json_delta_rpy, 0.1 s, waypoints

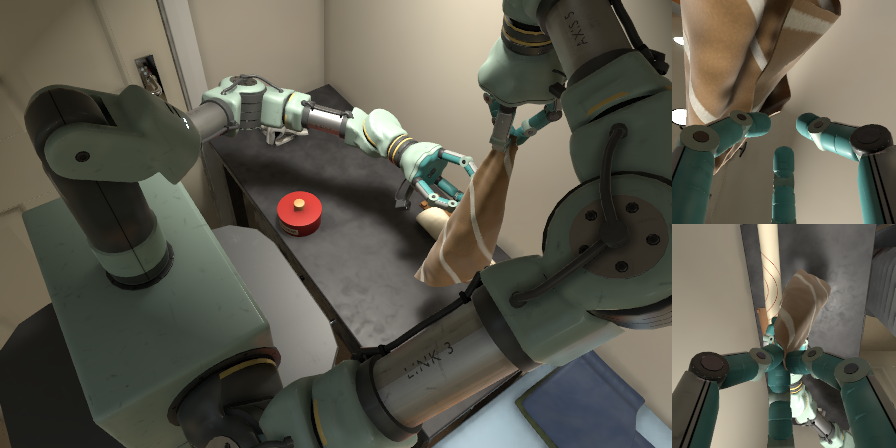R 487 -73 1296, 17 -3 -99, -81 56 -16, 0, tips 0 -9 144, 3 7 143, -6 -1 141. L 540 -17 1082, 10 -99 9, 51 -3 -86, 25, tips 0 20 147, 18 -10 147, -18 -10 146. Base. Camera 36 -342 1732, 34 50 -80, 84 -55 2

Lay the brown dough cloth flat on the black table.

{"right": {"position": {"x": -0.4, "y": 0.6, "z": 0.2}, "grip": 0.05, "thumb": {"thumb_x": 0.0, "thumb_y": 15.8, "thumb_z": -9.4}, "index": {"index_x": -15.1, "index_y": -14.2, "index_z": -13.9}, "middle": {"middle_x": 17.0, "middle_y": -5.9, "middle_z": -11.8}}, "left": {"position": {"x": 2.6, "y": -14.4, "z": -0.1}, "rotation": {"roll": 0.0, "pitch": 0.0, "yaw": 0.1}, "grip": 0.18, "index": {"index_x": -0.1, "index_y": 0.2, "index_z": 0.0}, "middle": {"middle_x": 0.1, "middle_y": 0.2, "middle_z": 0.0}}, "base": {"forward": -0.6, "left": 0.0, "turn_left": 0.0}}
